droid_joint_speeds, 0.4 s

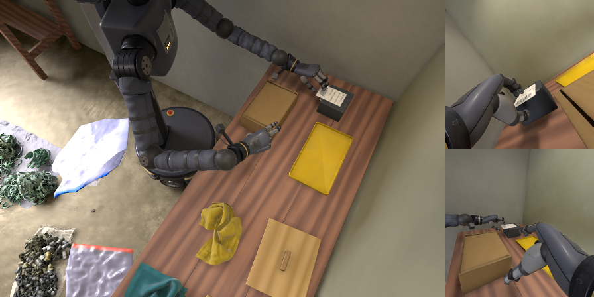R joints 11 41 10 99 97 -64 -17, 535 -291 972, 15 70 -70, 85 28 45, 96, tips 15 -12 123, 24 106 124, 6 106 125, -10 41 66, -22 39 59. L joints 42 10 -41 62 -3 -9 35, 765 23 881, 67 -30 -68, -62 28 -73, 39, tips 15 -20 125, 24 -73 125, 6 -73 125, -10 -40 66, -21 -39 59. Torso joints 680. Base. Camera 504 -862 1915, -10 45 -89, 99 16 -3

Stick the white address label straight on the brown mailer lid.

[0.00, 0.00, 0.00, 0.00, 0.00, 0.00, 0.00, 0.00, 0.000, 0.000, 0.000, 0.000, 0.000, 0.000, 0.000, 0.000, 0.000, 0.000, 0.000, 0.000, 0.000, 0.000, 0.000, 0.08, -0.07, -0.01, -0.19, 0.00, 0.08, -0.01, 0.73, 0.000, -0.014, 0.000, 0.000, 0.017, 0.000, 0.000, 0.017, 0.000, 0.000, 0.000, 0.000, 0.000, 0.000, 0.000, 0.000, 0.000, 0.000, 0.000]
